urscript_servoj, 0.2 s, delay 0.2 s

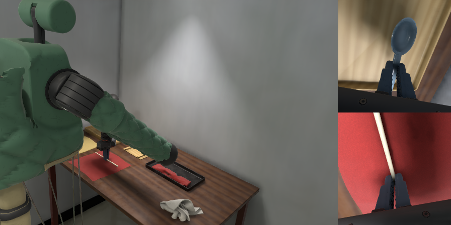R joints 51 10 -92 99 50 -87 0, 522 203 25, 0 0 -100, -100 -1 0, 5. L joints 23 41 -25 93 42 -86 -69, 792 439 90, 21 -1 -98, 98 1 21, 9. Torso joints 855. Base. Camera -443 -1088 957, 71 60 -35, 67 -74 9
servoj([0.8919, 0.1728, -1.6131, 1.7197, 0.8764, -1.5194, -0.0027]) # right
rq_move(243) # right
servoj([0.4036, 0.7217, -0.4319, 1.6293, 0.7333, -1.5075, -1.1989]) # left
rq_move(235) # left
set_torso([0.855])
set_base([0.000, 0.000, 0.0000])

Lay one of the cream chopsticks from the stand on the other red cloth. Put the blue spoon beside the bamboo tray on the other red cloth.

servoj([0.8838, 0.1718, -1.6186, 1.7076, 0.8678, -1.5078, -0.0069]) # right
rq_move(241) # right
rq_move(240) # left
set_base([0.000, 0.000, -0.0001])
